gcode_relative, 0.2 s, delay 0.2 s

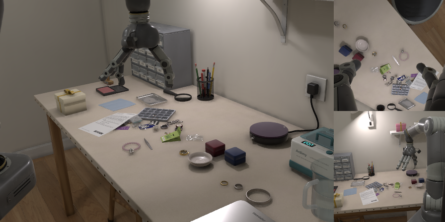R 440 -325 286, 0 0 -100, 6 100 0, 133, tips 0 -80 176, 30 125 157, 0 77 178, -30 125 157. Camera -630 -675 616, 90 24 -36, 24 -97 -5

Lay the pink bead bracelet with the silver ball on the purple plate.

G91 G1 X16.9 Y17.2 Z-27.6 A0.3 B-0.1 C-7.3 S103.9
M100 (thumb) 0.0 4.3 0.0
M100 (middle) 0.0 -7.6 -0.2
